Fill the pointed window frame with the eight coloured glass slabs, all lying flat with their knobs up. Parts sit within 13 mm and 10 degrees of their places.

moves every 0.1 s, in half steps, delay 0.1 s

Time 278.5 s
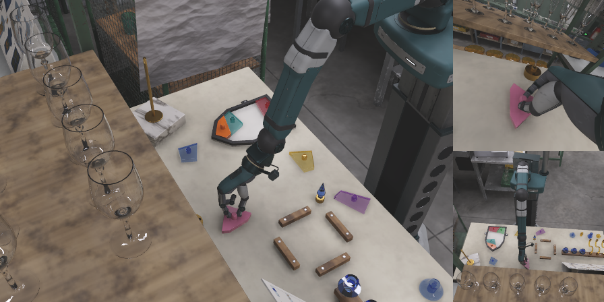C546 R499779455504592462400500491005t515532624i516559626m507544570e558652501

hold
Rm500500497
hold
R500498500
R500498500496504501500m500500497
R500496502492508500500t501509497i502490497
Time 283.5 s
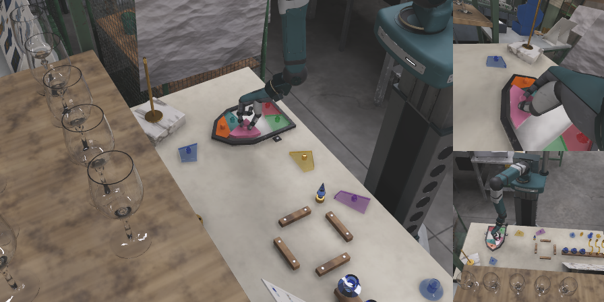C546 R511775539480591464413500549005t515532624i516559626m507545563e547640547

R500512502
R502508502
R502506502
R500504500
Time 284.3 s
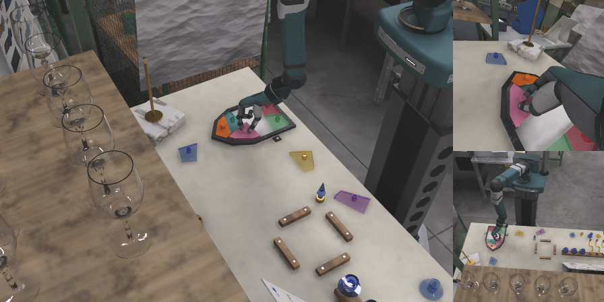C546 R511777539480591464412500548005t516532624i516559626m507545563e546642547

R493500494
R493500496
R493500496
R495500497500498500500
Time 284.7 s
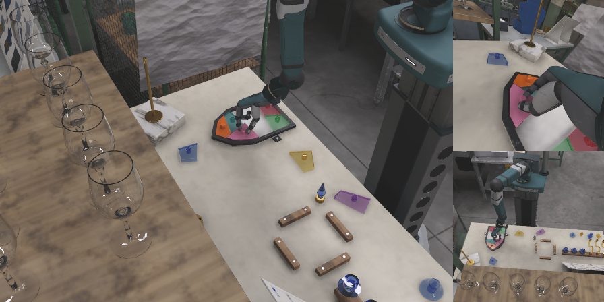C546 R509777538481591464412500548005t516532624i516559626m507545563e546642546

R497500497
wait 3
Rt500506499i501495499
Rt500501500i500500501
Rt500498500i500502500
Rt500496499i499504499
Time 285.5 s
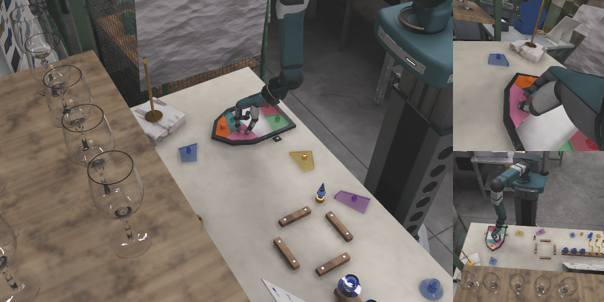C546 R509777538481591464412500547008t515530625i516560626m507545563e547642546

Rt500496500
Rt500497500
hold
hold
R500492500t500495500i500505500m500500503
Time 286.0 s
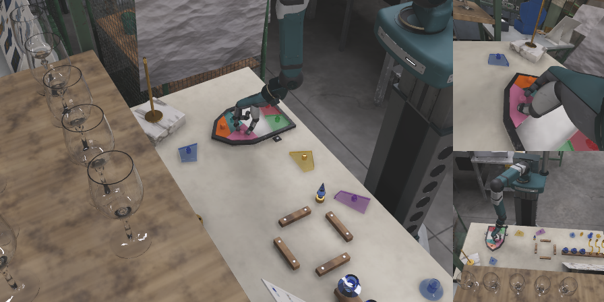C546 R509777538481591464412500547013t515527624i515564625m507545563e547642546

R500478500m500499506
R485462495497502503500t500498500m499499504
R457452482490504506500t500501500m499499506
R425456467486508509500m499499505
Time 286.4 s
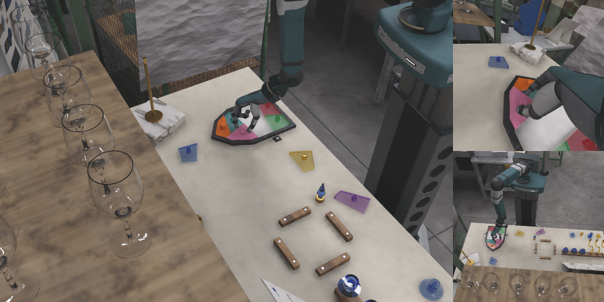C546 R507772537479590463412499548018t515523624i515568625m506544568e548637545

R403470458479510510500m500500505
R394488454477514513500
R392500453473516519500m500500502
R397510455473514521500
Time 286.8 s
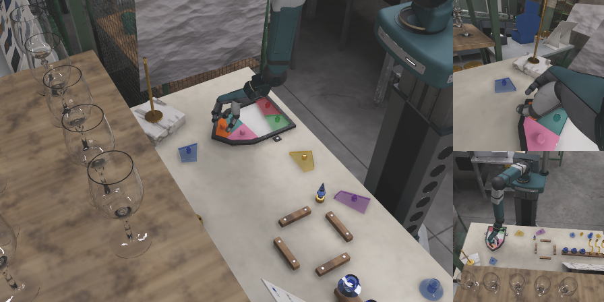C546 R486766528469582452417500555017t515525624i515569625m506544573e547640540

R407518459475512519500m500500501
R425520469480508514500
R449518480
R471512492497500503500
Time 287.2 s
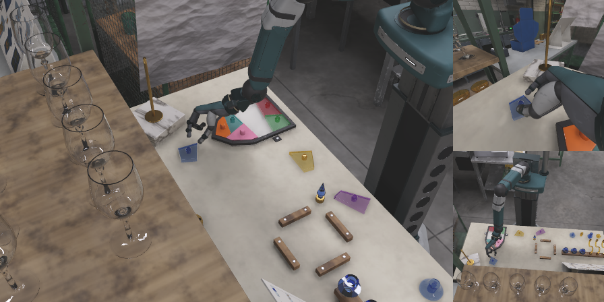C546 R468769520456570443421500561017t515525624i515569625m506543574e546653537

R488506497
hold
hold
hold
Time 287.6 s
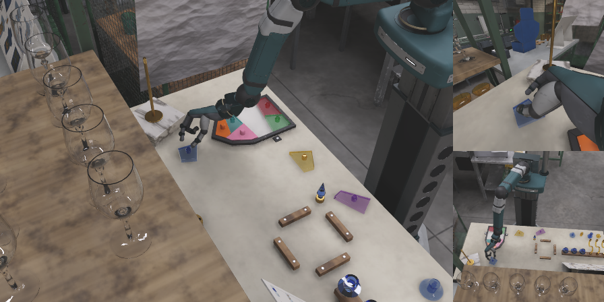C546 R465770519456569443421500561017t515525624i515569625m506543574e546655537

hold
R500500500
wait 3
R500508500
R500516500
R500530500
R500536500
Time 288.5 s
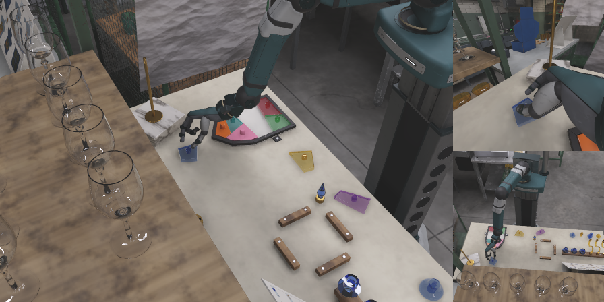C546 R465772519456569443421500561017t515525624i515569625m506543574e546658537

R500534500
R500522500
R500512502t500505499i500496499m500500499
Rt500505500i500496500m500501500
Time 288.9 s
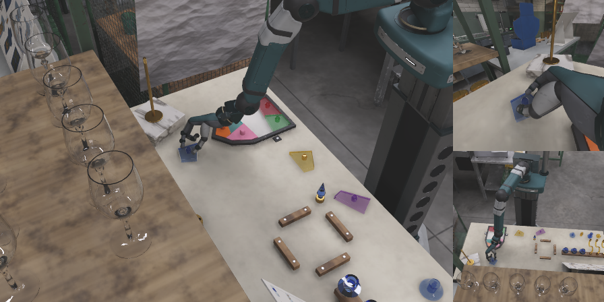C546 R465779519456569443420500561017t515525624i515569625m506543574e546663537

R500502502i500496500m500500501
Rt500503500i500497500m500500501
Rt499504500i500496500
Rt499504500i500496500
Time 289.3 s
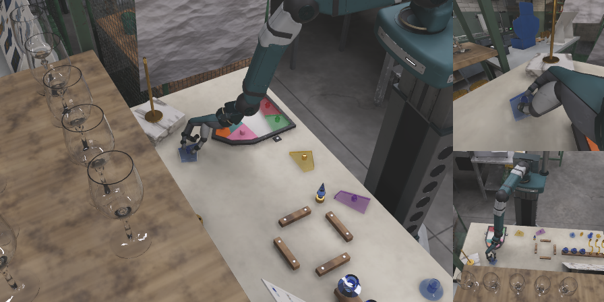C546 R465779519456569443421500561010t516530624i515564625m506543575e546664537

Rt499499500i500496500
Ri500496500
Rt499504499i500497499m500500499
Rt500509498i501494498m500500497
Rt500512497i501491497
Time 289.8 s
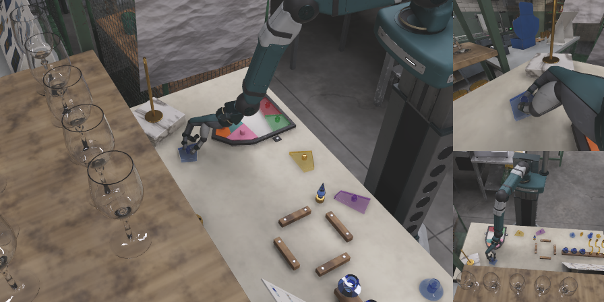C546 R465779519456569443421500561006t516531624i516561625m506544574e546664537

Rt500509498i501493498m500500497
Rt500505499i501496499m500500497
R500500500t500503499i501497499m500500497
Rm500500497
R500498500m500500497
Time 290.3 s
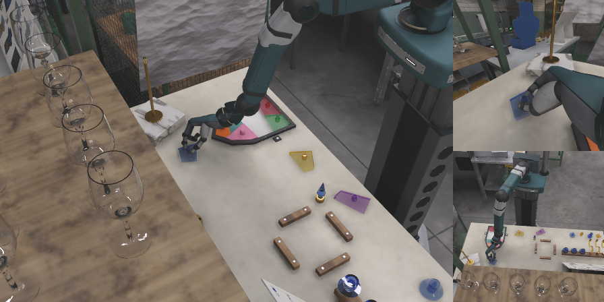C546 R465779519456569443421500561006t516532624i516561625m507544569e546664537

R500496500505498497500
R498496500510494494500
R497494497519486488500t500505499i500496499
R495494497529478482500t500504499
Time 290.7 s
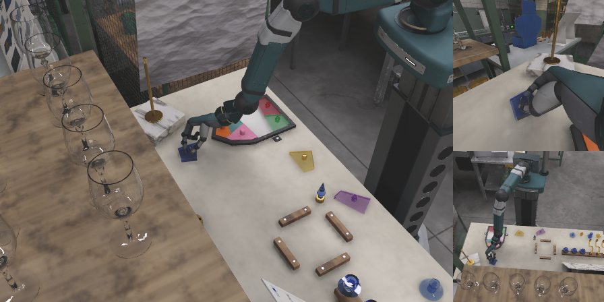C546 R465779519462575446418499557006t516532624i516561625m507544567e546661537

R493492496540468478500t500505499
R493492494544460477500i501495499m500500499
R493492492548454480500t501507498i501493498m500501498
R493494492547450484500t501507498
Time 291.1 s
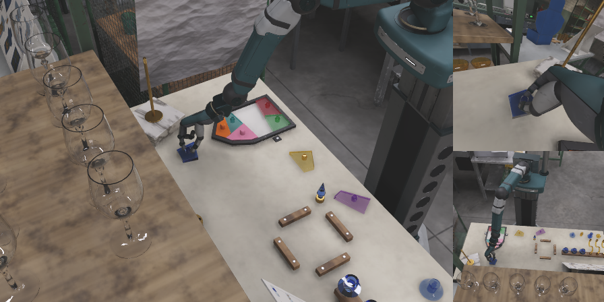C546 R465778518487593465406499533006t515532624i516561625m507544566e546656536

R495496493545448490500t501508498i501492497m500501498
R495496493544446494500t500509498i501491497m500500498
R500498492541444499500t500508498i501492498m500500498
R500498492540444503500t500505499i501496499
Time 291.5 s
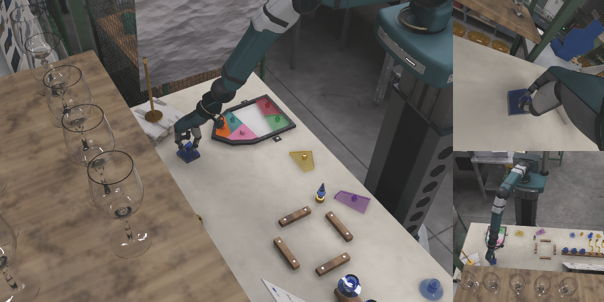C546 R465778518500600493400500494006t516532624i516561625m507545564e546656534

R502498492539444507500t500503499i501497499m500500501
R504500493541444511500m500499502
R506500493539444517500i500496499m500499503
R506500493537448518500
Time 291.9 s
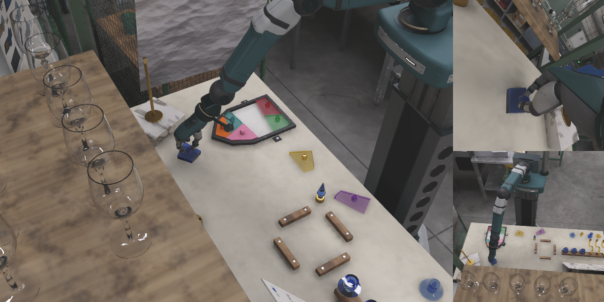C546 R465778518489597520411500455006t516532624i516561625m507544565e546655532

R505502495531458519500
R505502495525468518500
R505504497517478514500
R502504498510486508500i501497499
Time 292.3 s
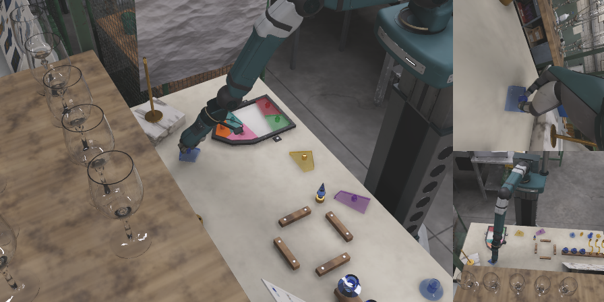C546 R465778517471590533425500434006t516532624i515561625m507544566e547655530

R502504500505494503500t500501500i500499500
Rt500499500i500501500
Rt500496500i500503500
R500502500500500500500t500494500i500505500
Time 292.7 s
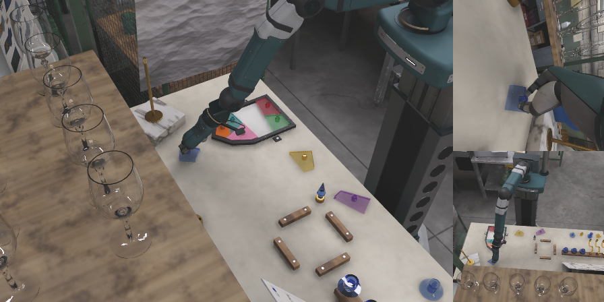C546 R465778517469589534426500432008t516531624i515563625m507544566e547656530

Rt500494500i500506500m500499503
Rm500498504
Rm500498504
R500500500498502500500t500499500m500499503
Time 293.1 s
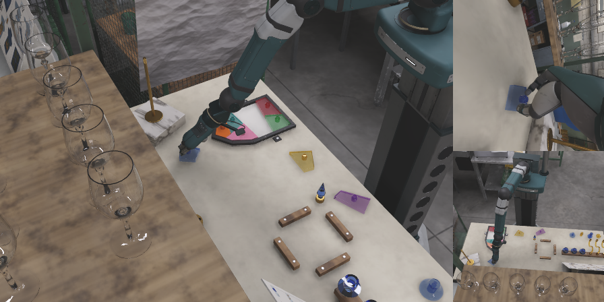C546 R465779517469589534426500432015t516525624i516569625m507542570e547656530

R500498502493510494500
R497494503485522486500m500501502
R493494505470540479500
R490496506456558476500
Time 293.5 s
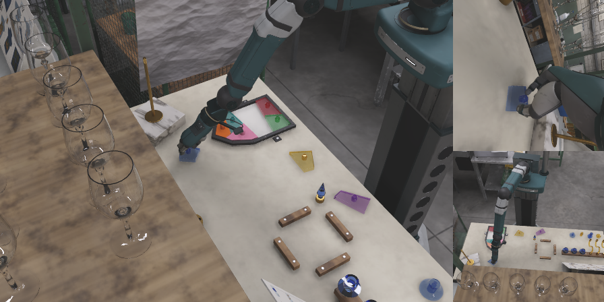C546 R465778517481594527417500444016t515525624i516569625m507542572e547655531

R494498509448572476500m499501502
R496498509447576482500
R498498510445576490500
R502500511443576498500
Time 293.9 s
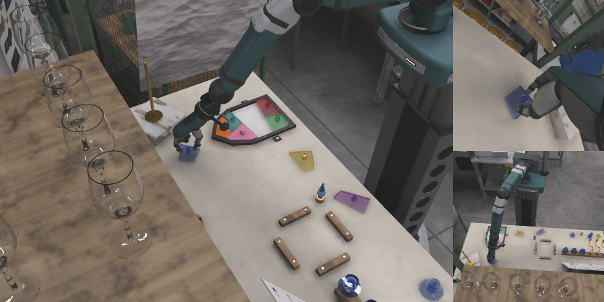C546 R465778518500600493400500494017t515525624i516569625m506543574e546656534

R504502511443572508500
R506504512444566512500
R506504510456548513500
R505504505471530512500
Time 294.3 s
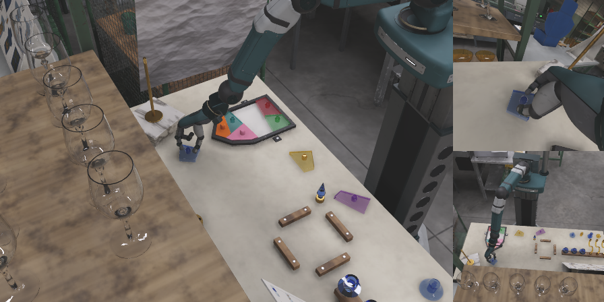C546 R465778518483590460408500539017t515525624i516569625m506543574e546656536

R503502503484516507500
R500502500493506503500
R500500500
hold
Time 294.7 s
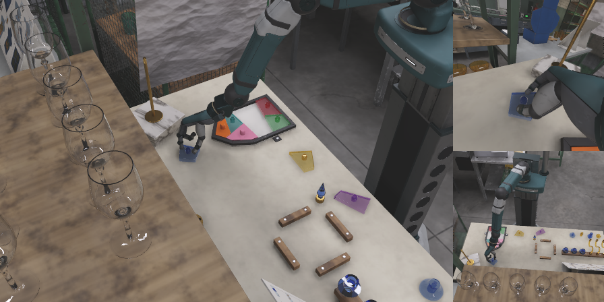C546 R465778518477586455411500545017t515525624i516569625m506543574e546657537

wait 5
R500502500
R498504500t500504500i500495500
R498504498502498498500
Rt500504500
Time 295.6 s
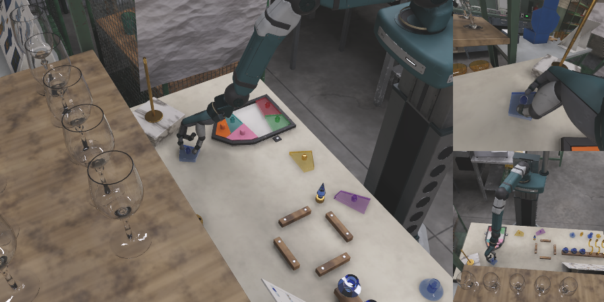C546 R465779518477587455411500545014t516526624i516567626m506543574e546658536

R500500500500500500500t499504500i500495500
Ri500495500
Rt499504500i500495500
Rt499504500i500494500
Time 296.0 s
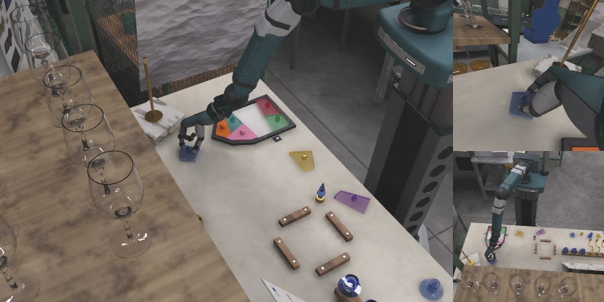C546 R465779518478587456411500545008t516530624i516562626m506543574e546657536

Rt499500500i500498500
Rt500503499i501495498m500500499
R500502500t500507498i501491497m500500497
Rt501511497i502489496
Rm500500497
